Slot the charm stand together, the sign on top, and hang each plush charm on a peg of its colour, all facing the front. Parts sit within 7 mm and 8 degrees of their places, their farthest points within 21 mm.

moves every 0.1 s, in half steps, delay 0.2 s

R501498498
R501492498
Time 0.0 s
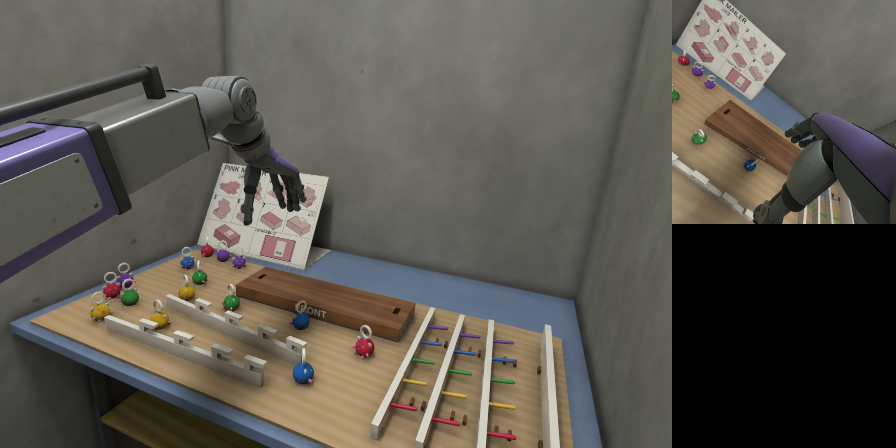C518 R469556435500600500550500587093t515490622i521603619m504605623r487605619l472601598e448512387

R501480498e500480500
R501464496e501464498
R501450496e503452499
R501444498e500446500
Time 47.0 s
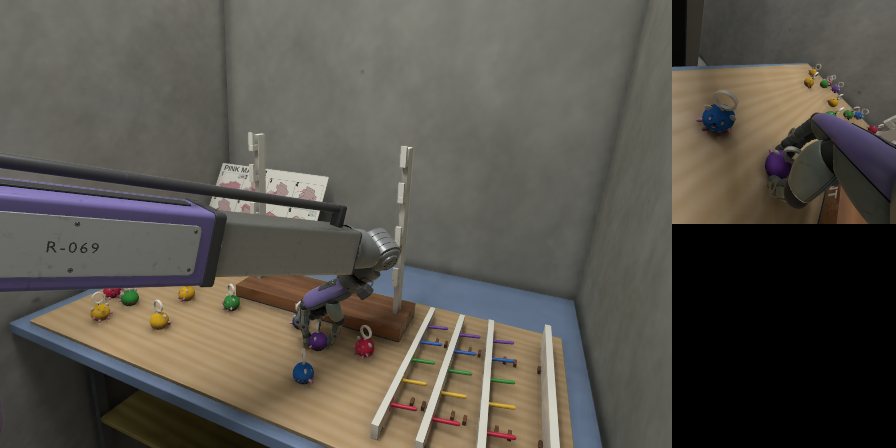C518 R494623432499600497402500518031t514523622i524569623m506568623r492529564l483531556e504567417

Rm500495499
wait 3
R498500499t501506499i500496499m500497499
Rt501500500i499500500m500500499r499500500
Rt500499500i500501500m500501500r499500500
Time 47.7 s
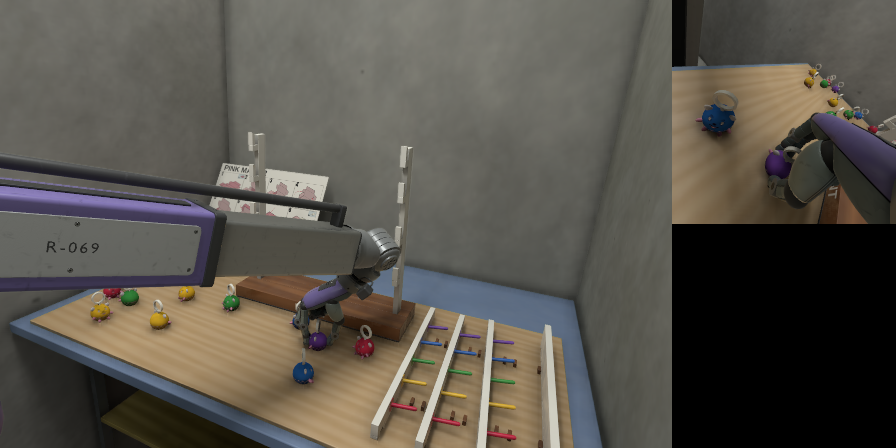C518 R494623432499600497402500518031t514523622i524569623m506569623r492529564l483531556e504566417

Ri500501500r501500500
Rt500499500i500501500m500501500r501500500
Ri500502500m500502500
Rt500495500i500505500m500505500
Rt500493500i500509500m500509500r499500504l499500502
Rt501495500m500507500r499501509l499500509
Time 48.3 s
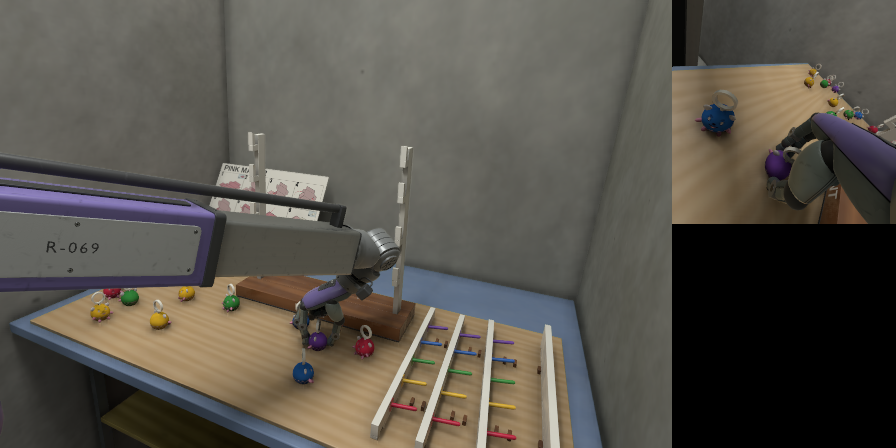C518 R494623432499600497402500518035t514520622i524571623m506570623r493529565l483531557e504567417

Rt501499500i500504500l499500506
Rr499502508l500501509
Rr499502505l500501506
R501492498t500501500l500501506
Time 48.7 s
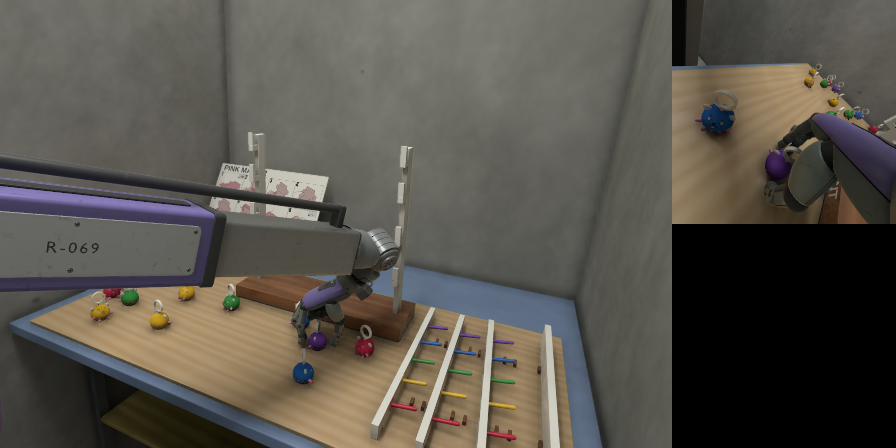C518 R494623432499600497402500518049t515515622i524579623m506578623r492529572l482531563e504567417

R501480498r500501502
R499464497
R498448495l500501502
R494440487
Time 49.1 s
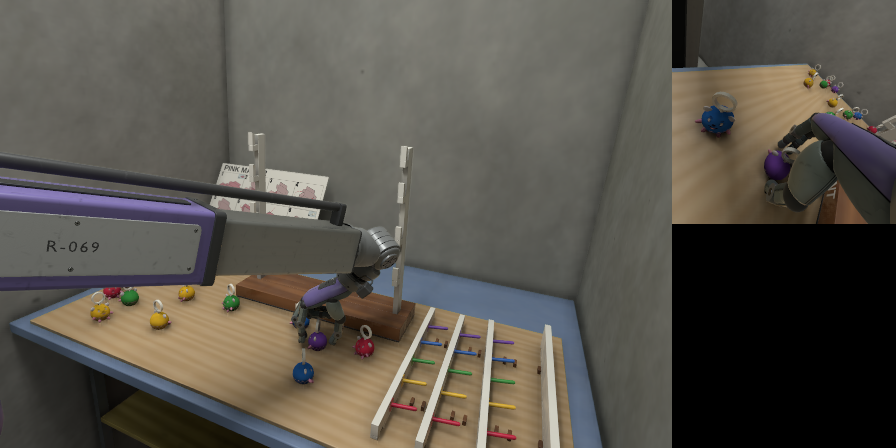C518 R494621432499600497402500518047t515516622i524579623m506579623r491531578l482532569e504563417

R486442474l500500501
R484452467
R488468473
R493480483
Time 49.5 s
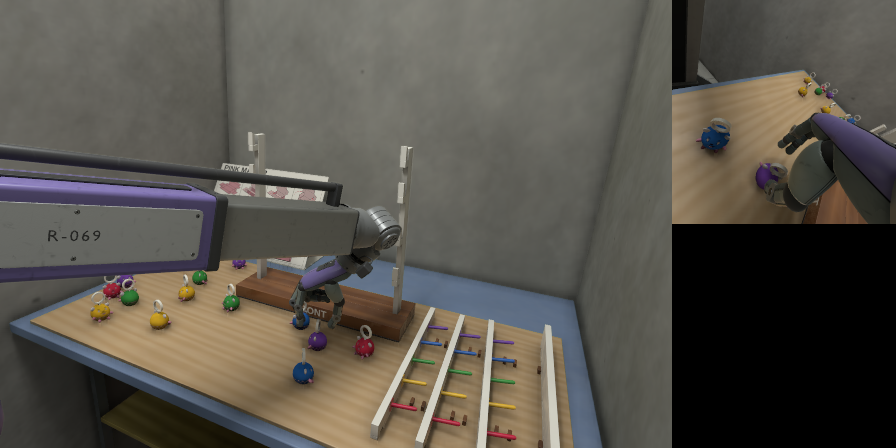C518 R493610430500600497402500518047t515516622i524579623m506579623r492532578l482532570e502555414

hold
hold
hold
B500496500
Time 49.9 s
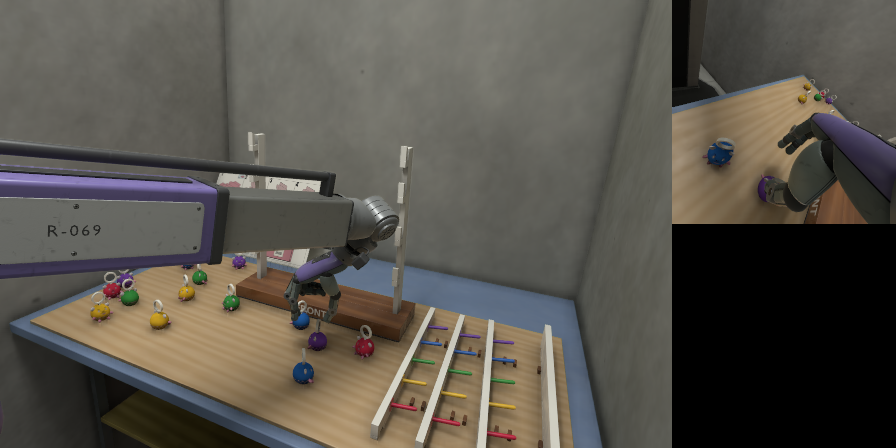C518 R491606426500600497402500518047t515516622i524579623m506579623r492532578l482532570e500551410

B501486500
B503472500
B504458500
B504448500
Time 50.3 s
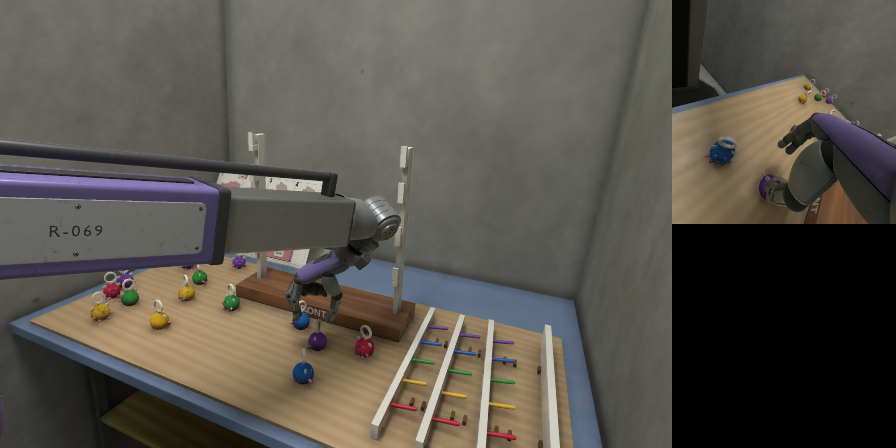C518 R493606425500600496402500518047t515516622i524579623m506579623r492532578l482532570e503551409

B505444500
B505443500
B504447500
B503456499
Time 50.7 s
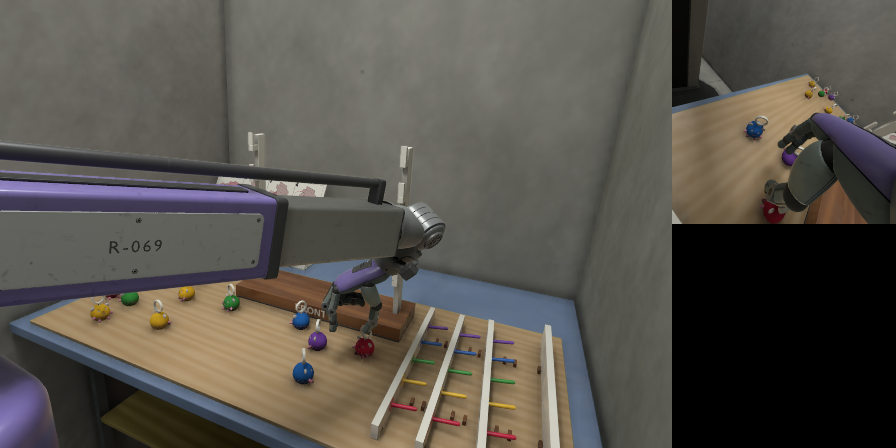C518 R513606416499600497402500518047t515516622i524579623m506579623r492532578l482532570e522551400

B503468499
B502483500
hold
hold
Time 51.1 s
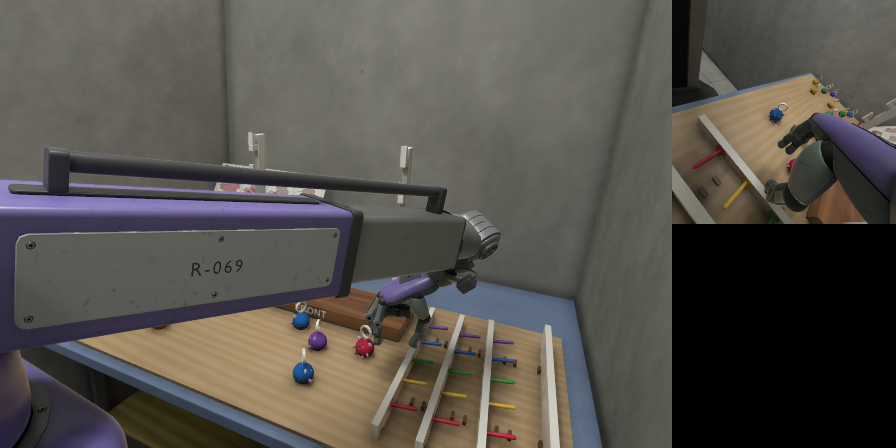C518 R532606407499600497402500518047t515516622i524579623m506579623r492532578l482532570e541551392

hold
hold
hold
hold
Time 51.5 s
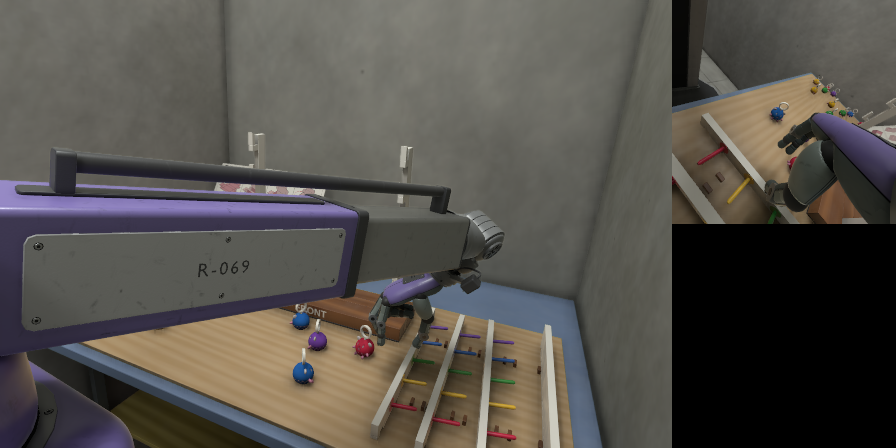C518 R531606407499600497402500518047t515516622i524579623m506579623r492532578l482532570e541551392

hold
R503500503503506499500t500503500i500501500m500496500
R509502510505512498500t500506500i500498500m500493500
R515506518510518497500t500509500i500494500m500490500
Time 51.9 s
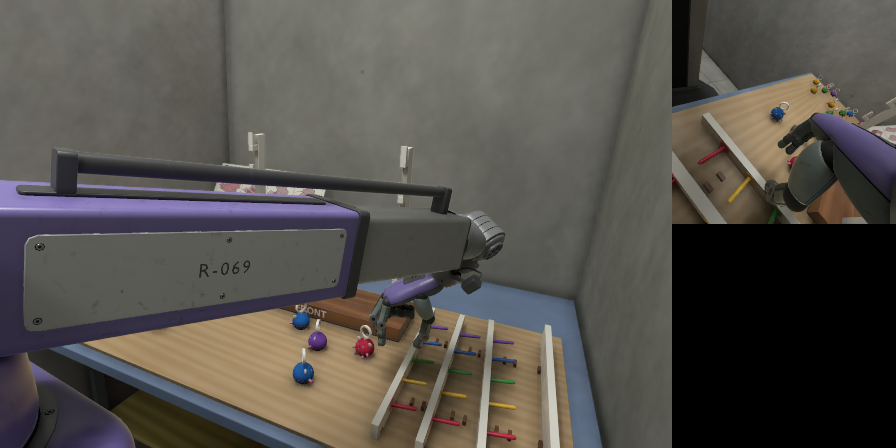C518 R532606407499600497402500518047t515516622i524579623m506579623r492532578l482532570e541551392

R519510524511524498500t500509500i500493500m500494500
R522518527512528496500t500503500i500492500m500495500
R523526525512526496500t500503500i500493500
R515532518510518497500t500500499i500496499
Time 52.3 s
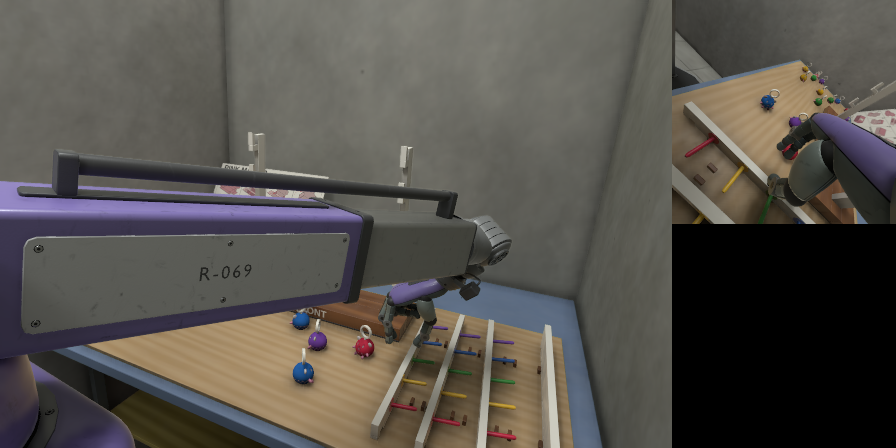C518 R536608413502600504406500535030t515526622i524572623m506569623r492532578l482532570e543553389

R507532509t500506498i500495499m500496499r500499497l501500499
R501520503503502499500t500501500i500499500m500499500r500500499l500500501
Rt500501500i500498500m500498499l500500501
Rt500504499i500497499m500498499r500499497l500500499
